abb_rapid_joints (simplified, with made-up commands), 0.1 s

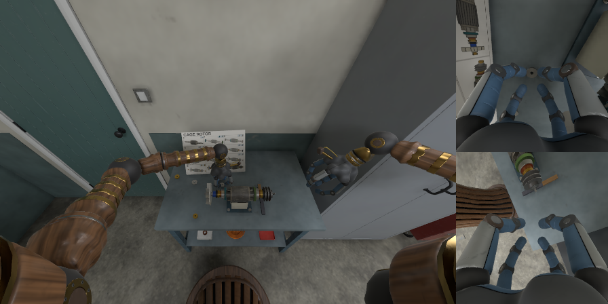R joints 90 92 -103 120 108 -66 94, 496 -400 287, 0 42 -91, 34 -85 -40, 46, tips 0 -33 179, 32 0 178, 0 33 179, -33 0 179. L joints 27 65 -101 87 65 -78 125, 664 37 47, 0 0 -100, -50 -87 0, 40, tips 0 29 179, 30 0 179, 0 -30 179, -30 0 179. Torso joints 470. Base. Head 0 46. Camera 118 -3 895, 69 0 -72, 0 -100 0
T_ROB_R: MoveAbsJ [89.9,91.9,-102.5,120.4,108.4,-66.2,93.9], v10, fine, tool0;
T_ROB_R: g_MoveTo 46.2;
T_ROB_R: Set_thumb [0.0,-32.7,178.9];
T_ROB_R: Set_index [32.0,0.2,178.3];
T_ROB_R: Set_middle [0.0,33.1,179.0];
T_ROB_R: Set_ring [-32.5,0.1,179.1];
T_ROB_L: MoveAbsJ [27.2,64.9,-101.2,87.3,64.7,-78.3,125.3], v10, fine, tool0;
T_ROB_L: g_MoveTo 39.9;
T_ROB_L: Set_thumb [0.0,29.5,178.7];
T_ROB_L: Set_index [29.8,0.1,178.9];
T_ROB_L: Set_middle [-0.3,-30.1,178.8];
T_ROB_L: Set_ring [-29.5,0.4,179.0];
Set_torso [469.6];
Set_base [0.0,0.0,0.0];
Set_head [-0.1,46.1];

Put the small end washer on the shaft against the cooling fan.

T_ROB_R: g_MoveTo 45.9;
T_ROB_R: Set_thumb [0.0,-32.8,178.4];
T_ROB_R: Set_index [32.3,0.2,178.4];
T_ROB_R: Set_middle [0.0,33.2,178.4];
T_ROB_R: Set_ring [-32.5,0.1,178.3];
T_ROB_L: MoveAbsJ [26.9,64.0,-101.5,86.1,64.1,-77.6,124.8], v50, fine, tool0;
T_ROB_L: Set_index [29.9,0.2,178.9];
T_ROB_L: Set_middle [-0.3,-30.2,178.7];
T_ROB_L: Set_ring [-29.6,0.4,178.9];
Set_head [-0.2,46.2];
